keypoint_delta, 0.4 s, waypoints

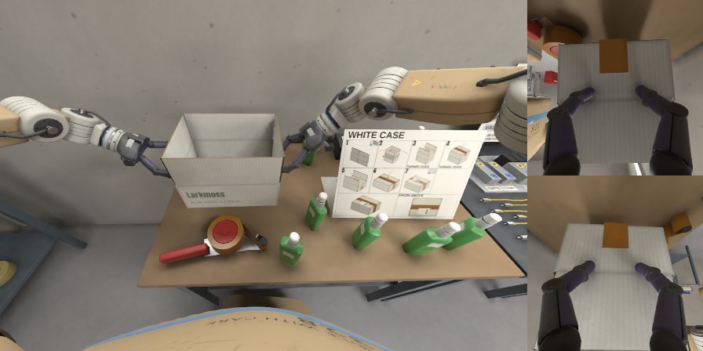R 55 370 394, -68 74 -4, 6 0 -100, 60, tips 0 -38 146, 0 38 147. L -252 369 379, 83 56 4, -4 0 100, 61, tips 0 39 146, 0 -39 147. Base. Head 4 48. Camera 563, 0 75 67, 100 0 0

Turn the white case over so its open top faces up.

R464563508553537509553537497t500498500i500503502 L515572511483520505485520496t500501501i500499501 B500500501
